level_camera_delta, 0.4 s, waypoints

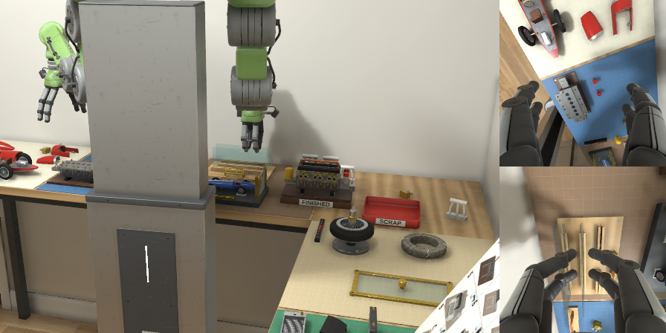R 12 642 2003, 1 100 0, -24 0 -97, 16, tips 18 -16 147, 18 16 147, -18 16 147, -18 -17 146. L -620 525 1999, 0 100 0, 59 0 81, 126, tips 18 74 147, 18 -74 147, -18 -74 147, -18 74 147. Base. Camera 733, 0 34 94, 100 0 0

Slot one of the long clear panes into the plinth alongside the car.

R500516500500500500484t500509500i500491500m500492500r500507500 L500500500
